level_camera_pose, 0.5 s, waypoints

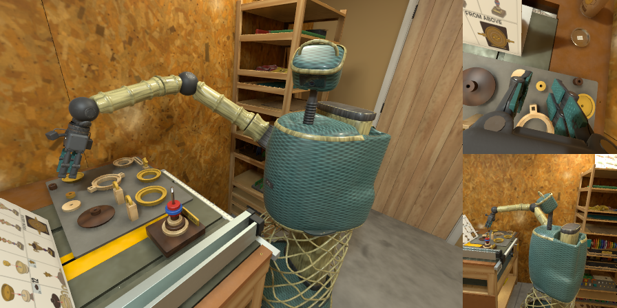R -579 389 662, -31 91 -28, -66 0 75, 40. Base. Camera 1401, 2 41 91, 100 -4 0
R355597415469591472434500575040 B500500500

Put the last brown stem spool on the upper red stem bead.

R321611429452584474452500588040
